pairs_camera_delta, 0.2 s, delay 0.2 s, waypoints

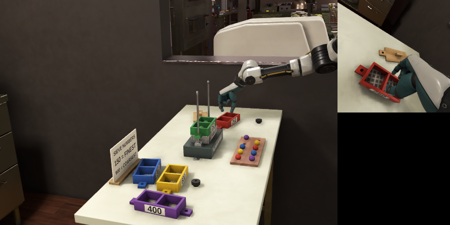R 276 -14 1793, 4 95 30, -83 -14 54, 18, tips 15 24 125, 15 71 126, 6 43 77, -10 40 66, -21 39 59. Base. Camera 1375, -5 -95 -31

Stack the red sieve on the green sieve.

position x=+1 y=+0 z=+0 rotation rx=-0.1 ry=-0.2 rz=+0.0 grip=+78 thumb thumb_x=+0 thumb_y=-35 thumb_z=-1 index index_x=+6 index_y=+34 index_z=-2 middle middle_x=+0 middle_y=+60 middle_z=+48 ring ring_x=+0 ring_y=+0 ring_z=+0 little little_x=+0 little_y=+0 little_z=+0 | base forward=+0 left=+0 turn_left=+0.0
